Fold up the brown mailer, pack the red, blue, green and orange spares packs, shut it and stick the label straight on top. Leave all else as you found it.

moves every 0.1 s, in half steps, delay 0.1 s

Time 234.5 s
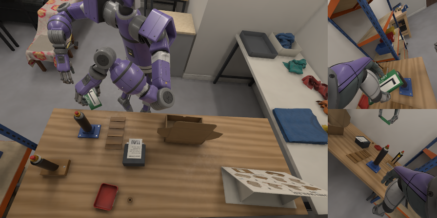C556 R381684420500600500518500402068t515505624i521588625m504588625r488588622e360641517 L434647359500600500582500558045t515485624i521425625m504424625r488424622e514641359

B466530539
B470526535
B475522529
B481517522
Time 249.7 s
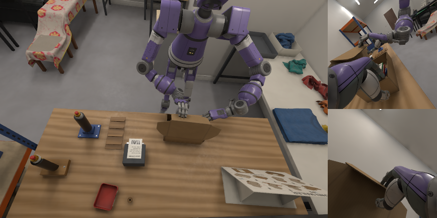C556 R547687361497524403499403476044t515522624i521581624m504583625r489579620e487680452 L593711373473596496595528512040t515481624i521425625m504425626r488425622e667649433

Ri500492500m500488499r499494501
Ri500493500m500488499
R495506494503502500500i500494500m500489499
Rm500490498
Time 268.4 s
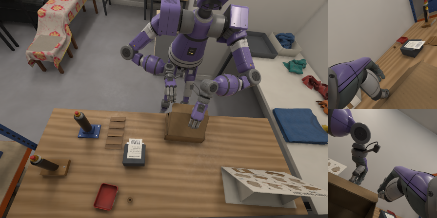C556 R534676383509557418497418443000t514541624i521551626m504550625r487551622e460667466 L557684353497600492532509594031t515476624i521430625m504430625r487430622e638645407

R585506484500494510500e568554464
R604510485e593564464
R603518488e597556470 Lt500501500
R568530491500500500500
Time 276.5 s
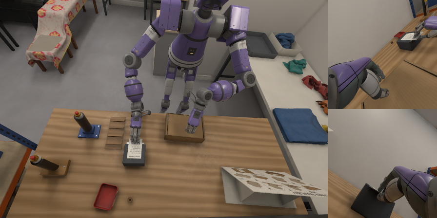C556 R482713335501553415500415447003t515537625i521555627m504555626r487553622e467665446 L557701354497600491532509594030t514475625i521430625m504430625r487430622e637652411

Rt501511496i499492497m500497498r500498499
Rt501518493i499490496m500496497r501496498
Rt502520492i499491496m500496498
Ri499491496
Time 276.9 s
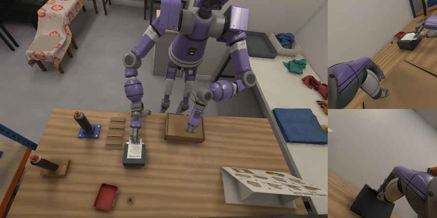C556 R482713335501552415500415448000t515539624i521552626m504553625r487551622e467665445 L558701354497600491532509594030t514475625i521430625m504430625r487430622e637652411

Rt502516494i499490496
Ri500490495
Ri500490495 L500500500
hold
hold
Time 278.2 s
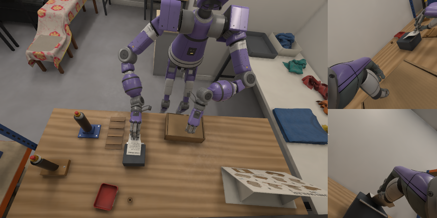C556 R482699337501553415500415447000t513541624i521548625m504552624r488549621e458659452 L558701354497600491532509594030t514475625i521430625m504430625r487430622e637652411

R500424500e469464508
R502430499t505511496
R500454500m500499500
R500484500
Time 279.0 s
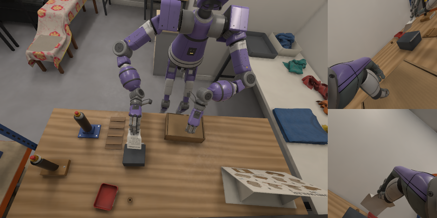C556 R485684338500553415502415447000t514541624i521548625m504552624r488549621e453653454 L560701354498600492533508594030t514475625i521430625m504430625r487430622e639652412

R596484548501498514500t506511496r499500500 L602492506504508499500
R596484546501498514500e509512498 L600492508504508499500
R597494543500498513500e518520491 L598494507505508496500
R599500536501498512500e528532487 L596492506505508496500
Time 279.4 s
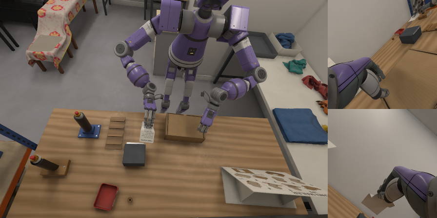C556 R505681348495553415511416447000t514541624i521549625m504552624r487549621e455656455 L581700356498600495538505592030t514475625i521430625m504430625r487430622e657646419

R601508535501498512500e539540486 L598492507506508498500
R604510532502498509500m500498499r501499500e547544483 L600494508506508498500
R603508531502498509500e551544482 L598490507504508499500
R601508532503496510500e554544482 L590494508504506499500
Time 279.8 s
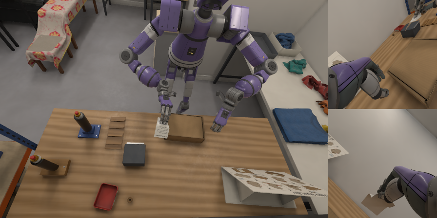C556 R524683355493553416516417446000t514541624i521549625m504552624r487549621e461663452 L599698357500600498543502590030t514475625i521430625m504430625r487430622e667640425

R601500535501496512500t507511496e558542484 L558496504502504499500
R599496536501498512500e562540483 L521500502502502499500
R600496538503498510500e567538483
R594496532502496509500 L499500498
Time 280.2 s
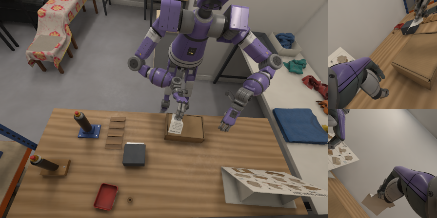C556 R548683363490554416525420445000t514541624i521549625m504552624r488549621e477674448 L609698358500600500546500589030t514475625i521430625m504430625r487430622e673635431

R560496520
R522498509500500503500
hold
hold
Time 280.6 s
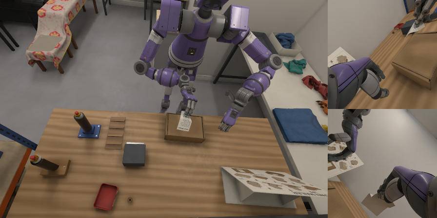C556 R555682366489554416528421446000t514541624i521549625m504552624r488549621e483677447 L609698358500600500545500589030t514475625i521430625m504430625r487430622e673635431

hold
hold
hold
R500520503499500488500 L472500499500516500500
R498538507498500477500 L445502496500530500500
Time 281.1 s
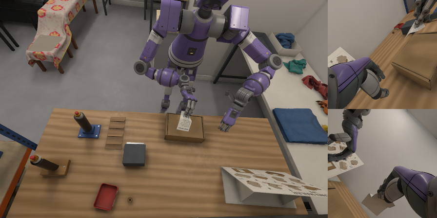C556 R555684366490554416525420446000t514541624i521549625m504552624r488549621e483677448 L607698358500600500549500587030t514475625i521430625m504430625r487430622e672636430

R497546510499500471500 L434502495500536500500
R498546507500500473500 L431500494500536500500e466502461
R500546510500500483500 L432500496500536500500e465500459
R501544512i499498499m501498499r500499499 L432500496500536500500
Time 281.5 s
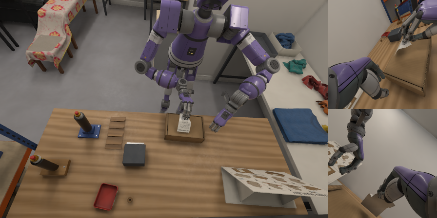C556 R555693368500554416511416446000t514541624i521549625m504552624r488549621e484680453 L593698357500600500570500572030t514475625i521430625m504430625r487430622e665637422

R500544517e504506509 L430502497500538500500
R500540520 L431500494500538500500
R499540518 L434502495500536500500
R501540514 L430504497500536500500
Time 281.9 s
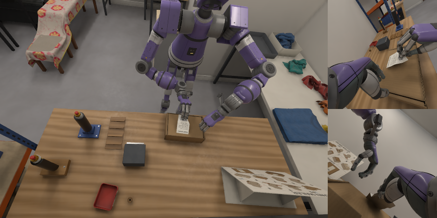C556 R555701371500554416510416447000t514541624i521549625m505551624r488548620e485680455 L580698356500600500585500553030t514475625i521430625m504430625r487430622e658638416

R502524506 L433502497500536500500
L435500496500536500500
Rm500498498r500501501 L432500496498536501500
L432502496498536501500
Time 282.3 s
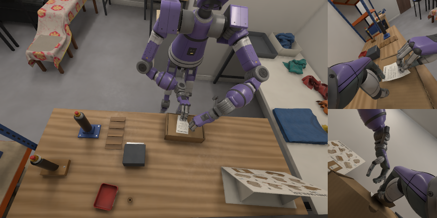C556 R556705372500554416510416447000t514541624i521549625m505551623r488548621e486682456 L564699355500600500597500525030t514475625i521430625m504430625r487430622e643640407

L432502496500538500500
L436500495500536500500
L460500497500522500500
L487500500
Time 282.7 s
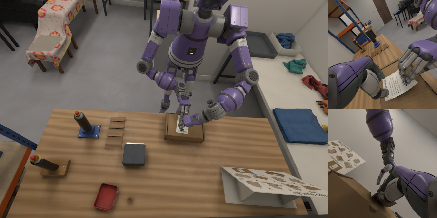C556 R556705372500554416510416446000t514541624i521550625m505551623r488549621e486682456 L552699354500600500600500502030t514475625i521430625m504430625r487430622e628641402

hold
L502500499
hold
hold
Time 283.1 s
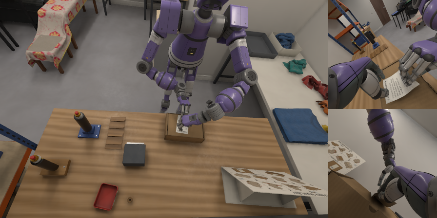C556 R556705372500554416510416446000t514541624i521550625m505551623r488549621e486682456 L552699354500600500600500502030t514475625i521430625m504430625r487430622e628641402

R497500500500496500500
R494500502500492500500
R493500500500490500500
R493500500500492500500
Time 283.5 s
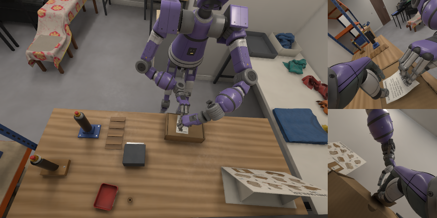C556 R555705373504554416513416447000t515541624i521550625m505551623r488549621e483680456 L552699354500600500600500502030t514475625i521430625m504430625r487430622e628641402

hold
R498502501500498500500
hold
hold
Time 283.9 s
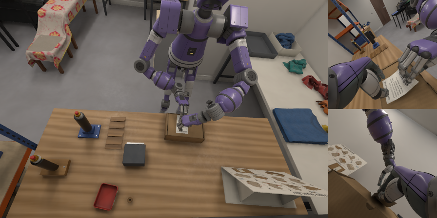C556 R554705373506554416514416447000t515541624i521550625m505551623r488549621e482680456 L552699354500600500600500502030t514475625i521430625m504430625r487430622e628641402

hold
L496532495e487508500
L494560492e474520505
L495556496
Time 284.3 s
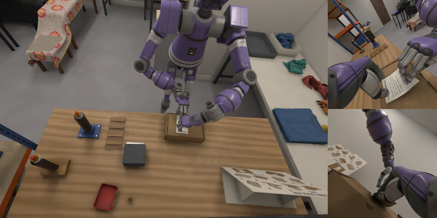C556 R554705373506554416514416447000t515541624i521550625m505551623r488549621e482680456 L551705354500600500600500502030t514475625i521430625m504430625r487430622e625643403

L496528498
R500500500 L500520500
L500516500
hold
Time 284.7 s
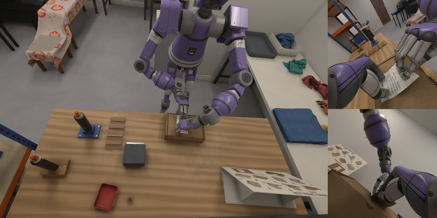C556 R554705373506554416514416447000t515541624i521550625m505551623r488549621e482679456 L551709353500600500600500502030t515475625i521430625m504431625r487430622e623645403

Ri500497498r500499500 L501510502
Ri500497498
Lt500500499
hold
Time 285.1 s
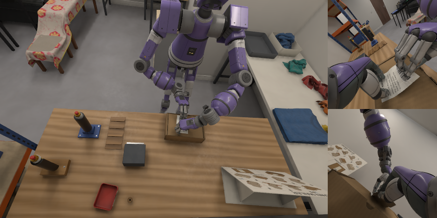C556 R554705373506554416514416447000t515541624i521550625m505551623r488548621e482679456 L551709353500600500600500502030t515476625i521430625m504431625r487430622e623645403

hold
Lm499499501
L503510500t500496500i500501500m499500500
Lt501490498i500505499m500502499
Lt501484497i500508498m500503499
hold
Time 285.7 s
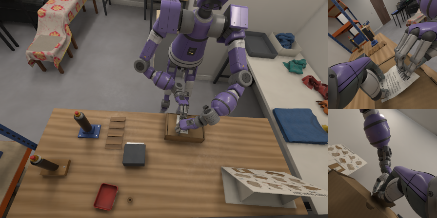C556 R554705373506554416514416447000t515541624i521550625m505551623r488548621e482679456 L551710353500600500600500502025t515472623i521432625m504432624r487430622e623646403

Lt500494499i500505499
Lt499512503i501494502m500496502
Rt505508498i499498499m500499500 Lt499515503i501491502
Rt502503499i500499500 L506508501t499516503i501490503m500495503
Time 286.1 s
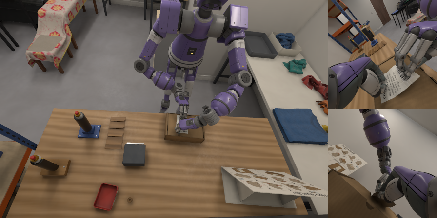C556 R554705373506554416514416447000t515541624i521550625m505551623r488548621e482679456 L550710353499600500600501502017t516466623i521436624m504433624r487430622e623646403

R500500497t500499500i500501500m500501500r500501500 L503512500t499513502i500492502m500495502
Rt500499500i500502501r500502500 Lt499511501i500493501
Rt500498500i500502501m500502500r500503500 Lt499509501i500493501m500495502
Rt501498500i500504501m500503500r500503500 L503512500
